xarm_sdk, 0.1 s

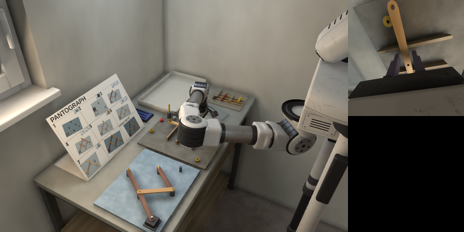R 657 -134 48, 0 0 -100, 0 100 0, 32. Camera 227 890 928, 39 -71 -59, -87 -48 1
arm.set_servo_cartesian([656.9, -134.0, 48.1, -179.9, -0.1, 179.9])
arm.set_gripper_position(247)

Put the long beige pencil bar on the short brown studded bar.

arm.set_servo_cartesian([656.9, -133.9, 48.2, -179.9, -0.1, 179.9])
arm.set_gripper_position(69)
